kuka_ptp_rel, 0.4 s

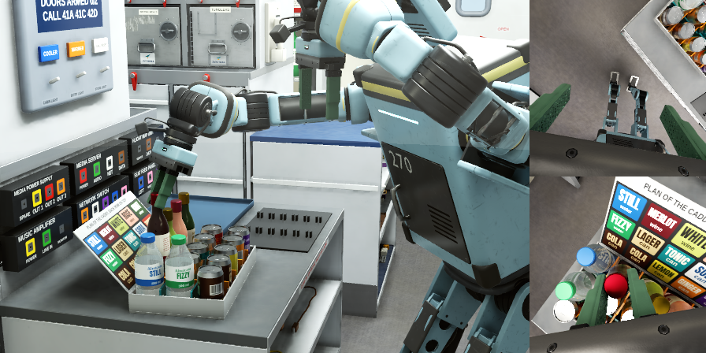R joints 104 23 -74 79 -114 82 38, 649 -108 212, 40 11 -91, 26 -97 0, 24. L joints 135 35 -72 101 118 -115 76, 401 163 435, 0 0 -100, 0 -100 0, 110. Torso joints 454. Base. Camera 916 1370 639, -31 -92 -25, -95 32 0

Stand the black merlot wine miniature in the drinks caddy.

R: PTP_REL {A1 -3.91, A2 0.39, A3 -1.60, A4 0.42, A5 -2.85, A6 -3.73, A7 0.82}
R: GRIP(19.3)
